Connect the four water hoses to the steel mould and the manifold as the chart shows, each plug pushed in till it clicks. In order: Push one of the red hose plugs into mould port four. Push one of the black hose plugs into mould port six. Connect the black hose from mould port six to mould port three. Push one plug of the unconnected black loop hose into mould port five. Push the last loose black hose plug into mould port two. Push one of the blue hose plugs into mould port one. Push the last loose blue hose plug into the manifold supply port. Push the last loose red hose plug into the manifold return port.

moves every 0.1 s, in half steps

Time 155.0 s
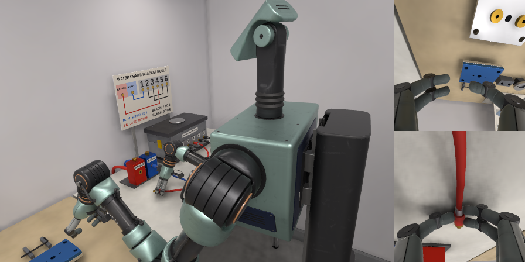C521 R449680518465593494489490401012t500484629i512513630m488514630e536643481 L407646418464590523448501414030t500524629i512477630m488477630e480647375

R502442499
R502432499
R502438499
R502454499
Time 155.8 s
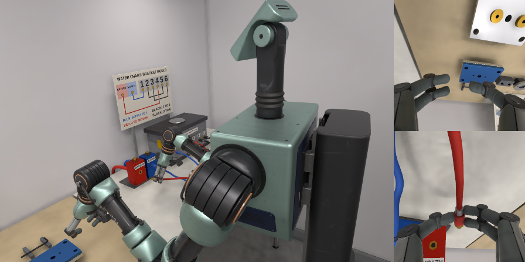C521 R449665519465593494489490401012t500484629i512513630m488514630e532640484 L407646418464590523448501414030t500524629i512477630m488477630e480647375

R500498500500504500500
R495498503500510500500
R491498508500518500500
R489498512503524501500
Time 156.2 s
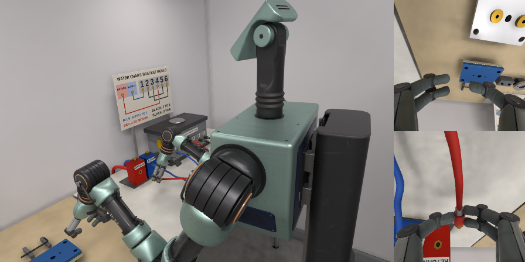C521 R447665520465593498480490403012t500484629i512513630m488514630e532640483 L407646418464590523448501414030t500524629i512477630m488477630e480647375

R484498515503528501500
R477500520501532502500
R471500526502536503500
R469500530502536503500
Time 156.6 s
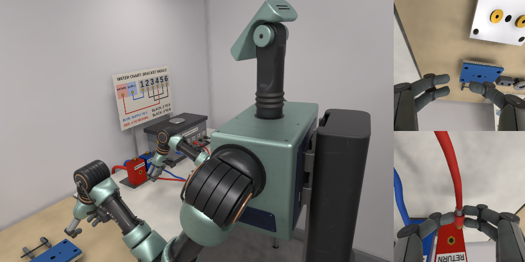C521 R442665525464593508457491410012t500484629i512513630m488514630e528638482 L407646418464590523448501414030t500524629i512477630m488477630e480647375

R466500529500528504500
R469500525500520504500
R477498520501512502500
R486498511
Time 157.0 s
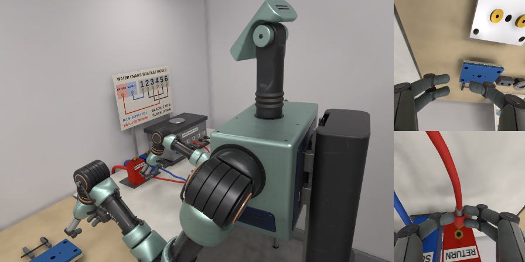C521 R435666531464592512446490417012t500484629i512513630m488514630e523634484 L407646418464590523448501414030t500524629i512477630m488477630e480647375

R492496505
R497498502
hold
hold
hold
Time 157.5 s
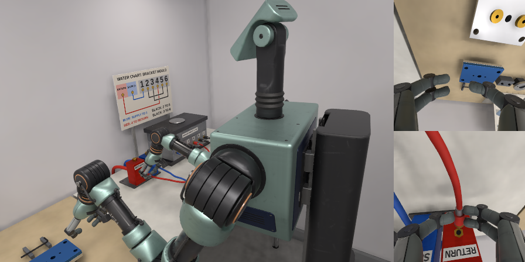C521 R434666532464592512446490417012t500484629i512513630m488514630e522632484 L407646418464590523448501414030t500524629i512477630m488477630e480647375

R491498508500502500500
R479498516
R478498517
R483498514
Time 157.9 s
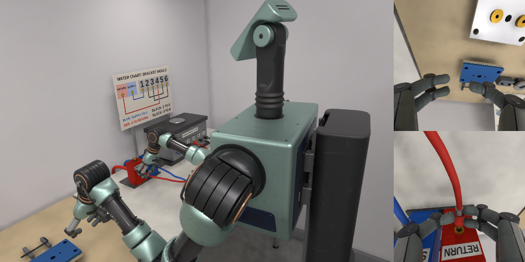C521 R430666535464593513445490417012t500484629i512513630m488514630e519628486 L407646418464590523448501414030t500524629i512477630m488477630e480647375

R488496510
R489496509
R486496511
R481496515
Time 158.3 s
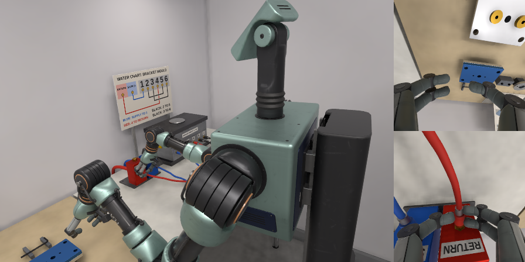C521 R428666537464593512445490417012t500485629i512513630m488514630e516624488 L407646417464590523448501414030t500524629i512477630m488477630e480647375

R478496514
R479496516
R483496514
hold
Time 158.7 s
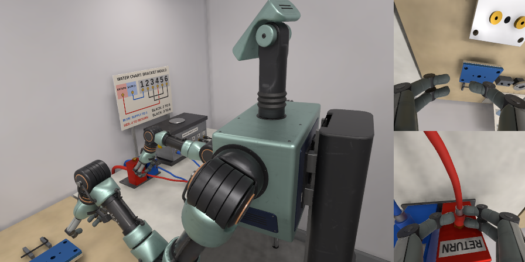C521 R426666538465593512445490417012t500485629i512513630m488514630e514620490 L408646417464590523448501414030t500524629i512477630m488477630e480647376

R496496505
R502496499
R507496496
R510496493
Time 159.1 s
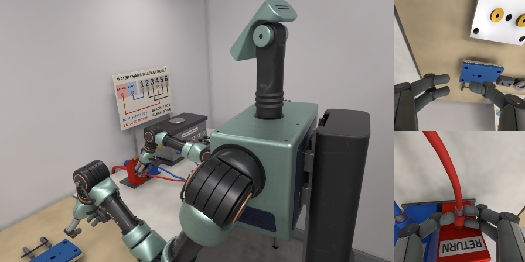C521 R426666538464592513445490417012t500485629i512513630m488514631e515622489 L407646418464590523448501414030t500524629i512477630m488477630e479647376

R509496492
R509496492t500512493i500490495m500489494
Rt500513491i500488494m500488493
R507496493500500500500
Rt500510494i500491496m500490495
Rt500504498i500497498m500497498
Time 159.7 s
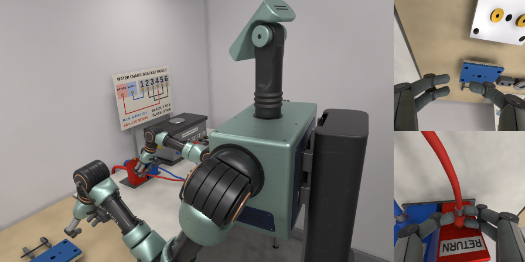C521 R426666538464592513445490417012t500485629i512512630m488514631e516623488 L407646418464590523448501414030t500524629i512477630m488477630e480647375

Rt500499500i500501500m500501500
R508498495t500498500i500502500m500502500
Rt500496500i500503500m500504500
Rt500495500i500504499m500505500
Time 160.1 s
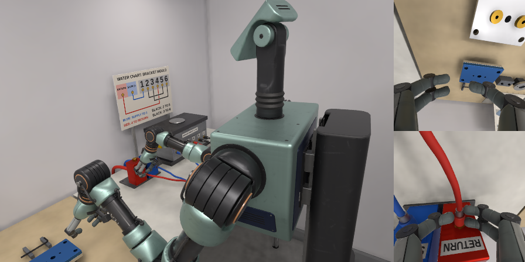C521 R428666537464592513445490417016t500482629i512515631m488516631e516624488 L407646417464590523448501414030t500524629i512477630m488477630e480647375

Rt500493500i500508500m500507500
Rt500495500i500507500
hold
hold
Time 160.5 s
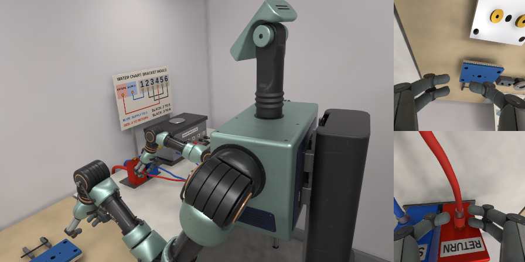C521 R427666537464592513445490417029t500476629i512522631m488522631e516624488 L407646418464590523448501414030t500524629i512477630m488477630e480647375

hold
hold
R503496498
R507480493
R516460487
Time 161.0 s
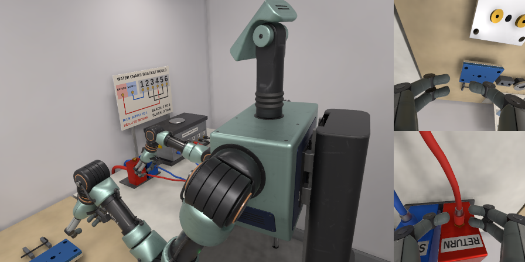C521 R428665537464592513445490417030t500476629i512523631m488523631e516624488 L407646418464590523448501414030t500524629i512477630m488477630e480647375

R527438480
R539426472503500501500
R553432464507502503500
R566446455509502503500
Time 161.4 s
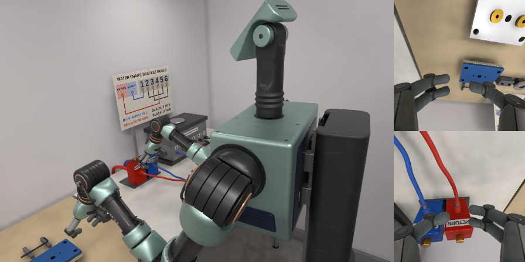C521 R436651531463591515445491417030t500476629i512523631m488523631e520630485 L407646418464590523448501414030t500524629i512477630m488477630e480647375

R575466447508502502500
R580482443507502500500
R583492444
R583496444
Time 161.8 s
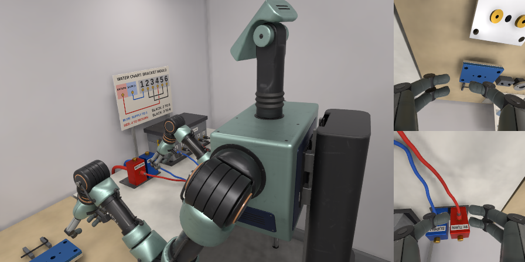C521 R454646518461590521444495417030t500476629i512523631m488523631e529642475 L407646418464590523448501414030t500524629i512477630m488477630e480647375

R567500457
R549500468501500497500
R527500483
hold
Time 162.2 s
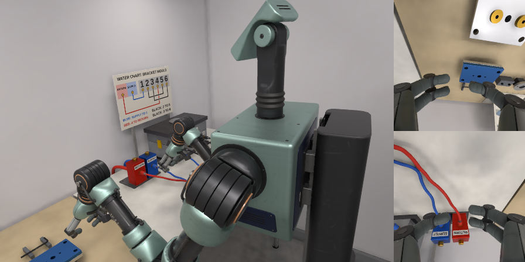C521 R463646513462590521444496417030t500476629i512523631m488523631e535647469 L407646417464590523448501414030t500524629i512477630m488477630e480647375

hold
hold
hold
hold
